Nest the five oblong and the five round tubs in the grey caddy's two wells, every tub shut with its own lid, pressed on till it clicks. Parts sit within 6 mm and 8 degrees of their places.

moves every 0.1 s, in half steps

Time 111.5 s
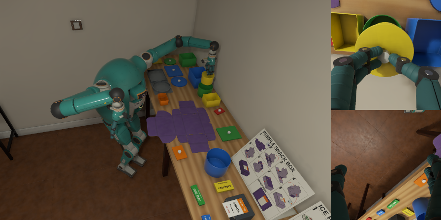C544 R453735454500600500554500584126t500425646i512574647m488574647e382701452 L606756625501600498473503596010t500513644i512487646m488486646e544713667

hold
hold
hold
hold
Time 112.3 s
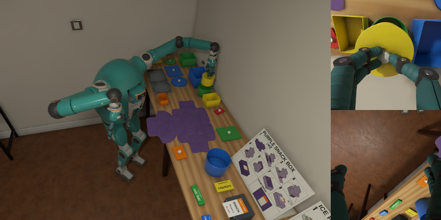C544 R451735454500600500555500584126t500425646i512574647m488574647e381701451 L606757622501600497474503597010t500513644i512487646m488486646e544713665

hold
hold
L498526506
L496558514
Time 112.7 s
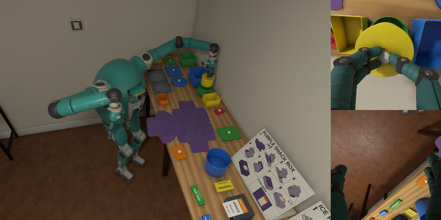C544 R451735454500600500555500584126t500425646i512574647m488574647e381701451 L606761623501600497474503597010t500513644i512487646m488486646e544713665

L498584512
L500594504498500498500
L498588500
L498572500
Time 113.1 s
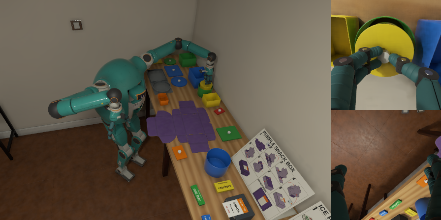C544 R451735454500600500555500584126t500425646i512574647m488574647e381701451 L606778624501600497474503597010t500513644i512487646m488486646e542717668

L500552500
L500536500
L500520500
L500510500
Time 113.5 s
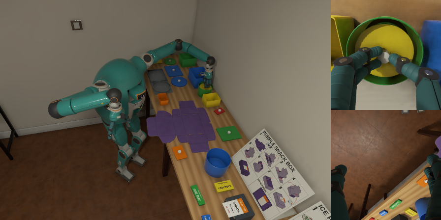C544 R451735454500600500555500584126t500425646i512574647m488574647e381701451 L606787624501600497474504596010t500513644i512487646m488486646e543720668

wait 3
Lt500488495i500510496m500510496
L500500500t500500501i500501500m500501500
L500496500t500502500i500499500m500499500
L500490502t500503500i500497500m500497500
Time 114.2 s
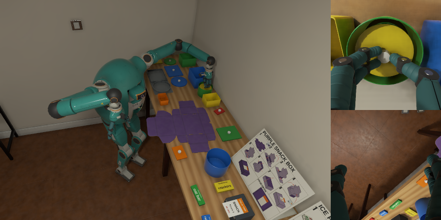C544 R451735454500600500555500584126t500425646i512574647m488574647e381701451 L606787624501600497474504596013t500515645i512485647m488484647e543720668

L500472502500502500500t500503499i500497499m500497499
L502458502500506500500t500508500i500492500m500492500
L506468502502514500500t500514500i500486500m500487500
L510484506502522500500t500513501i500487501
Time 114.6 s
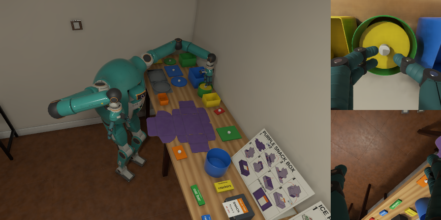C544 R451735454500600500555500584126t500425646i512574647m488574647e381701451 L606780625501600497479503598029t500523645i512478646m488477646e543718668

L512496508500528502500m500492500
L512500508500532502500
L514502508502534500500
L514500510502534500500t500501500
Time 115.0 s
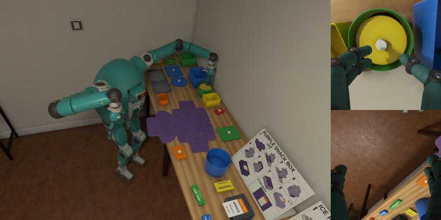C544 R451735454500600500555500584126t500425646i512574647m488574647e381701451 L609780627500600497503502600045t500531645i512470647m488469646e544720666

L512500508502532500500e506500492
L510502508502528500500e506496492
L508502506500522500500
L506500506500516500500
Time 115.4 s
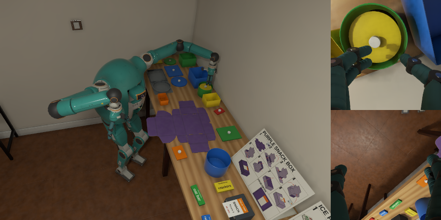C544 R451735454500600500555500584126t500425646i512574647m488574647e381701451 L611780628500600498524502597046t500532645i512469647m488469646e545720665

hold
L502500500
hold
L500500500
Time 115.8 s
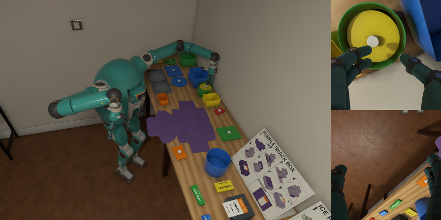C544 R451735454500600500555500584126t500425646i512574647m488574647e381701451 L612780629500600498528502596046t500532645i512469647m488469646e545720665

B500500499
B504495492
B511487479
B519479465
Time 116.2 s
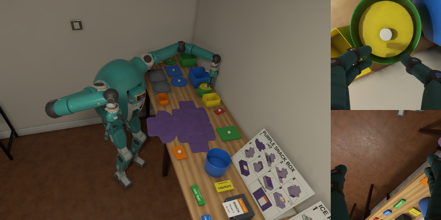C544 R446735450500600499558501581126t500425646i512574647m488574647e378701450 L615780618500600498531502595046t500532645i512469647m488469646e548720659

B523473455
B525471452
B523473455
B519478463
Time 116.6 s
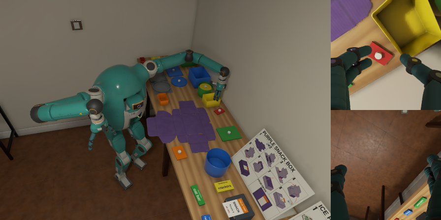C544 R433735434500600500568500573126t500425646i512574647m488574647e363701444 L620780579500600499543501590046t500532645i512469647m488469646e561720627

B512486476
hold
hold
hold
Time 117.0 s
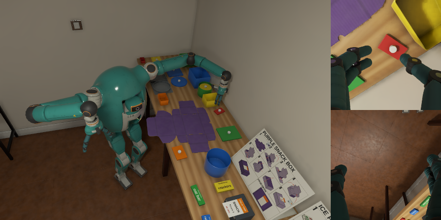C544 R427735431500600500571500570126t500425646i512574647m488574647e358701443 L621780568500600499547501588046t500532645i512469647m488469646e564720617

hold
hold
hold
hold
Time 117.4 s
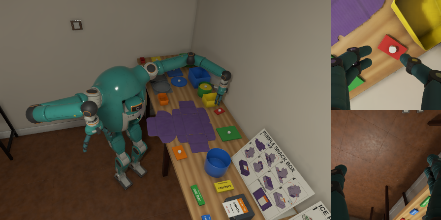C544 R427735430500600500571500571126t500425646i512574647m488574647e358701443 L621780568500600499547501588046t500532645i512469647m488469646e564720617

hold
hold
hold
L504504502500508500500
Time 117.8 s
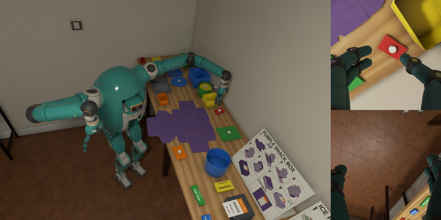C544 R427735430500600500571500571126t500425646i512574647m488574647e358701443 L621780568500600498547501588046t500532645i512469647m488469646e564720617

L508510504500520500500
L512516506500528500500
L516520506500532500500
L518520506500536500500
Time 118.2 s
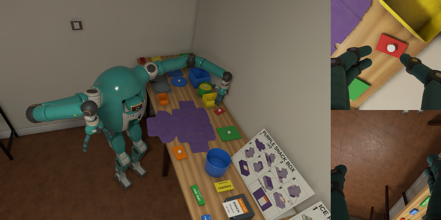C544 R427735430500600500571500571126t500425646i512574647m488574647e358701443 L624784569500600498566502576046t500532645i512469647m488469646e564722616

L516520508500536500500
L514518508500534498500
L514518506500532498500
L512514506500526500500
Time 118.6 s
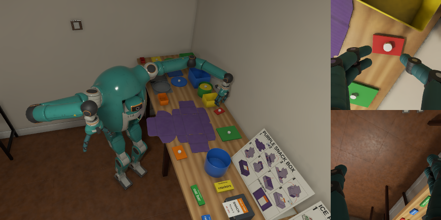C544 R427735430500600500571500571126t500425646i512574647m488574647e358701443 L627788571500600498582501557046t500532645i512469647m488469646e565724614

L508510504500518500500
L504504502
hold
L500500500
hold
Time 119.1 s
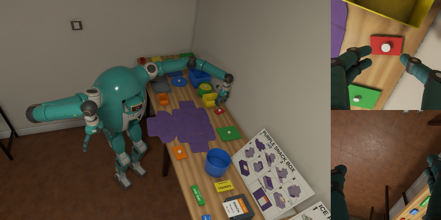C544 R427735430500600500571500570126t500425646i512574647m488574647e358701443 L628789571500600498585501552046t500532645i512469647m488469646e566725614

L500504500t500496500i500505500m500504500
L504520496t500495500
L506538494t500495500i500506500m500504500
L506552494t500495500i500506500m500504500
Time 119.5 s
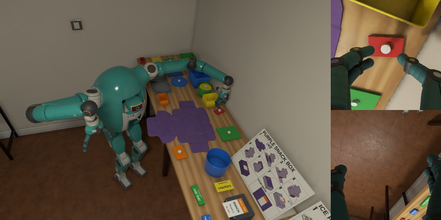C544 R427735430500600500571500570126t500425646i512574647m488574647e358701443 L629794570500600498585501552036t500527645i512475647m488473646e566727612

L506556494t500495500i500506500m500504500
L504548496t500495500i500506500m500504500
L502534498t500495500i500506500m500504500
L500520500t500495500i500506500m500504500
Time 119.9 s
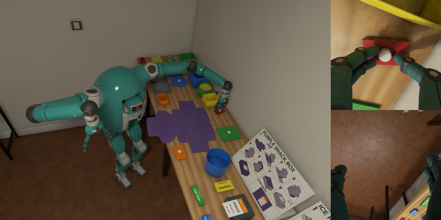C544 R427735430500600500571500571126t500425646i512574647m488574647e358701443 L630804569500600498585501552024t500521645i512482647m488478646e567733610

L500508500t500495500i500506500m500504500
Lt500495500i500505500m500504500
L502504500t500499500i500506500m500504500
Lt500501500i500506500m500504501
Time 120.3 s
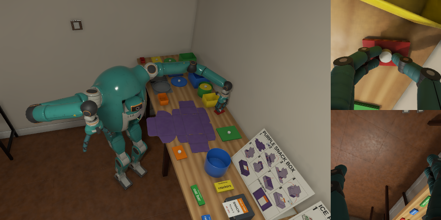C544 R427735430500600500571500571126t500425646i512574647m488574647e358701443 L630804569500600498585501552017t500518646i512486647m488482646e567733610

Li500501500m500504501
Lm500505500
Lm500506500
Lm500506500
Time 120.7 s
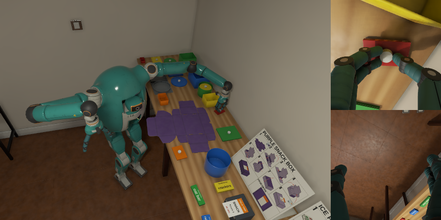C544 R427735430500600500571500571126t500425646i512574647m488574647e358701443 L630804569500600498585501552016t500519646i512487647m488487647e567733610

L500504502m500506500
Lm500506500
Lt500498499i500502499m500502499
L502502502t500488496i500508497m500507497
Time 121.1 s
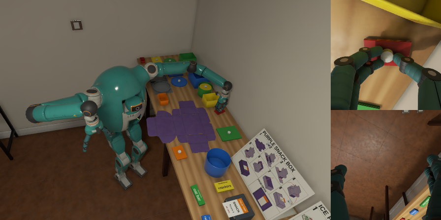C544 R427735430500600500571500571126t500425646i512574647m488574647e358701443 L630804569500600498585501552015t500520646i512487647m488490647e567733610

L500496502t500479491i500515493m500513493
L496476500t500474487i500519491m500519490
L488456496t500476488e496468512
L464450486
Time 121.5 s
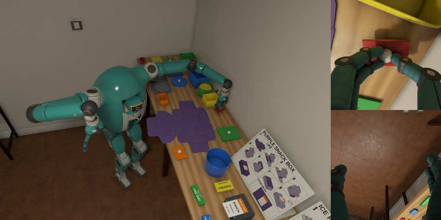C544 R427735430500600500571500570126t500425646i512574647m488574647e358701443 L628798569501600498585500552010t500516644i512489646m488491646e566730611

L438452477500502500500i500519491
L422458473
L414460471500502502500
L412460469
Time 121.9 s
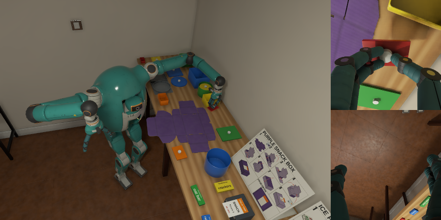C544 R427735430500600500571500570126t500425646i512574647m488574647e358701443 L610788563501600499586500551010t500516644i512489646m488491646e562721620

L414460469500502502500
L416460471
L422464473
L440472479500502502500
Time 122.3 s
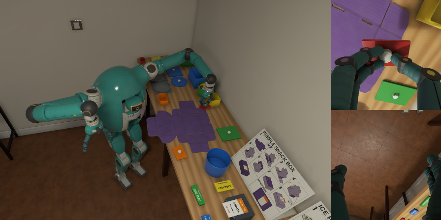C544 R427735430500600500571500570126t500425646i512574647m488574647e358701443 L592780557500600499587500550010t500516644i512489646m488491646e559716625

L458480485
L478490492
hold
hold
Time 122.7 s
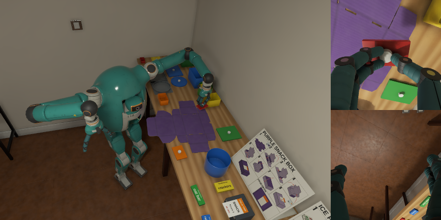C544 R427735430500600500571500571126t500425646i512574647m488574647e358701443 L588778555500600499587501549010t500516644i512489646m488491646e559715625

hold
hold
B500500504
B499501511
B499501519
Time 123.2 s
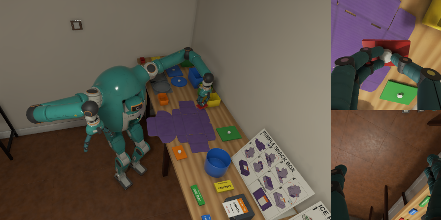C544 R429735430500600500570500572126t500425646i512574647m488574647e360701442 L588778558500600499586501551010t500516644i512489646m488491646e558715627

L500500500 B498501526
B498501534
B497502541
B497502547
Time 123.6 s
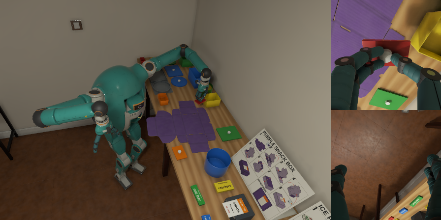C544 R441735431500600500562500578126t500425646i512574647m488574647e371701435 L586778573500600499581501559010t500516644i512489646m488491646e549715639

B497502553
B496503559
B496503565
B496503569
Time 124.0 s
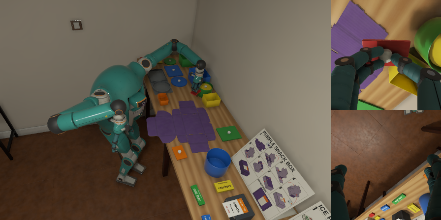C544 R462735435500600500547500588126t500425646i512574647m488574647e392701426 L580778601500600499569501572010t500516644i512489646m488491646e531715659

B495503573
B495503576
B495503579
B495503580
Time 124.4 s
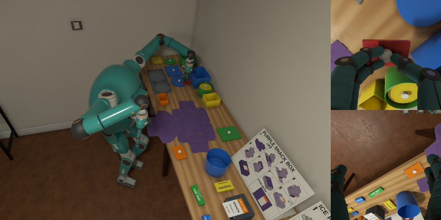C544 R487735445500600500526500597126t500425646i512574647m488574647e421701421 L563778634500600499550501586010t500516644i512489646m488491646e503715679

B494504581
B494504582
B495503582
B495503581
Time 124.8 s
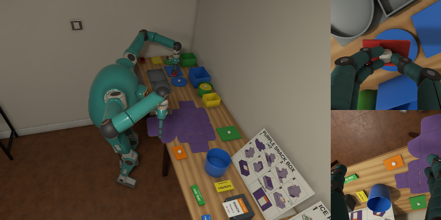C544 R511735463500600500501500600126t500425646i512574647m488574647e453701423 L538778665501600499527501596010t500516644i512489646m488491646e468715693

B495503579
B495503576
B495503572
B496503568
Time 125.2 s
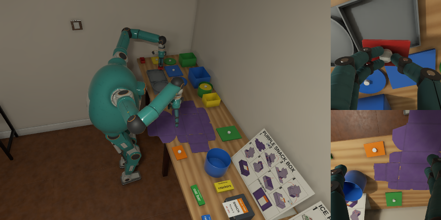C544 R528735481500600500480500598126t500425646i512574647m488574647e482701431 L511778684501600499507501600010t500516644i512489646m488491646e433715698

B496503564
B496503559
B496502554
B497502547
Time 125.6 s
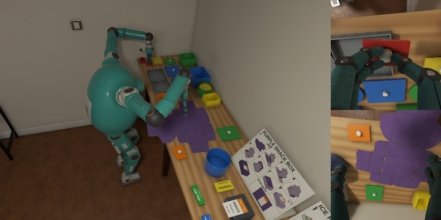C544 R540735503500600500460500592126t500425646i512574647m488574647e503701443 L481778698501600499485501599010t500516644i512489646m488491646e405715696

B498502540
B498501533
B498501527
B499501519
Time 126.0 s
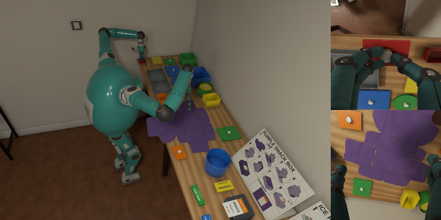C544 R544735515500600500450500587126t500425646i512574647m488574647e514701451 L465778703501600499475501597010t500516644i512489646m488491646e390715692

B499500511
hold
hold
hold
